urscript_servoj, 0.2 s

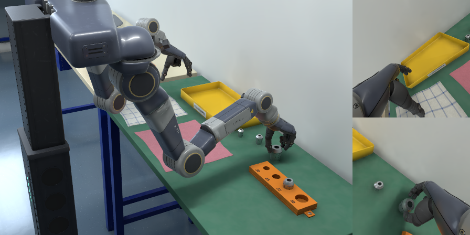R joints 1 31 -12 74 -1 -68 11, 614 -146 45, 0 0 -100, 100 0 0, 42, tips 15 20 124, 23 77 125, 6 78 125, -10 40 65, -21 39 59. L joints 27 23 0 109 16 -98 -20, 470 333 146, 0 0 -100, -100 0 0, 96, tips 15 12 123, 23 -106 124, 6 -106 125, -10 -40 67, -21 -39 60. Torso joints 653. Base. Camera -283 -1157 858, 40 78 -48, 90 -44 2
servoj([0.0203, 0.5436, -0.2120, 1.2996, -0.0115, -1.1938, 0.1975]) # right
rq_move(142) # right
set_thumb([0.015, 0.020, 0.124]) # right
set_index([0.023, 0.077, 0.125]) # right
set_middle([0.006, 0.078, 0.125]) # right
set_ring([-0.010, 0.040, 0.065]) # right
set_little([-0.021, 0.039, 0.059]) # right
servoj([0.4692, 0.3937, -0.0032, 1.9078, 0.2804, -1.7024, -0.3422]) # left
rq_move(0) # left
set_thumb([0.015, 0.012, 0.123]) # left
set_index([0.023, -0.106, 0.124]) # left
set_middle([0.006, -0.106, 0.125]) # left
set_ring([-0.010, -0.040, 0.067]) # left
set_little([-0.021, -0.039, 0.060]) # left
set_torso([0.653])
set_base([0.000, 0.000, 0.0000])

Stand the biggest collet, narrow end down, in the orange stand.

servoj([0.0195, 0.5378, -0.2126, 1.2907, -0.0139, -1.1775, 0.1992]) # right
rq_move(148) # right
set_thumb([0.015, 0.017, 0.125]) # right
set_index([0.023, 0.073, 0.126]) # right
set_middle([0.006, 0.074, 0.126]) # right
set_ring([-0.010, 0.041, 0.066]) # right
set_little([-0.021, 0.039, 0.060]) # right
set_ring([-0.010, -0.040, 0.066]) # left
set_little([-0.022, -0.039, 0.060]) # left
set_base([0.000, 0.000, -0.0001])
